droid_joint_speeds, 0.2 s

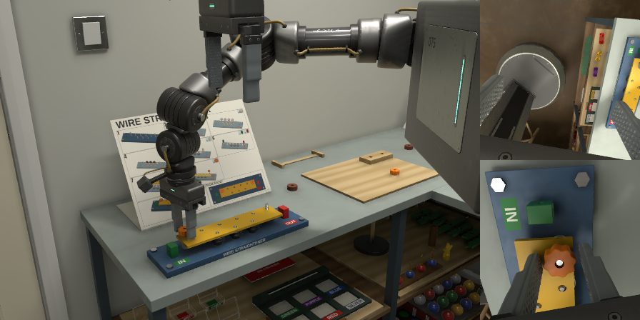R joints 93 12 -126 72 -57 13 -75, 604 -175 61, 0 0 -100, 74 -67 0, 39. L joints 149 10 -127 106 -49 49 -145, 457 107 442, 0 -1 -100, 50 -87 0, 110. Torso joints 735. Base. Camera 396 734 554, 8 -94 -33, -100 -7 -3

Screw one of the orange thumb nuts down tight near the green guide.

[0.00, 0.00, 0.02, -0.01, -0.02, 0.00, -2.11, 0.65, 0.00, -0.01, 0.00, -0.01, 0.00, 0.01, -0.01, 0.00, -0.004, 0.000, 0.000, 0.00]
